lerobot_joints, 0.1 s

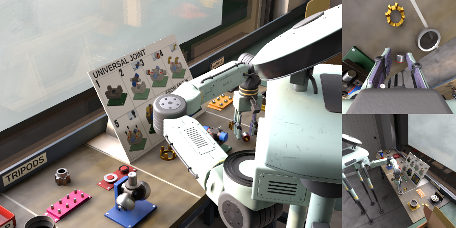R joints 42 99 84 87 -99 -96 -64, 264 -561 35, 0 0 -100, -91 -41 0, 38. Torso joints 620. Base. Camera 236 847 876, 17 -86 -49, -98 -20 0
{"j1.pos": 42.1, "j2.pos": 98.9, "j3.pos": 84.4, "j4.pos": 86.7, "j5.pos": -98.7, "j6.pos": -96.1, "j7.pos": -64.2, "grip.pos": 32, "t1.pos": 619.6, "forward.pos": 0.0, "left.pos": 0.0, "turn_left.pos": 0.0}

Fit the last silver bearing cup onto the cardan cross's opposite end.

{"j1.pos": 42.3, "j2.pos": 98.7, "j3.pos": 84.3, "j4.pos": 86.9, "j5.pos": -98.4, "j6.pos": -96.2, "j7.pos": -62.0, "grip.pos": 32, "t1.pos": 619.6, "forward.pos": -0.1, "left.pos": -0.1, "turn_left.pos": 0.0}
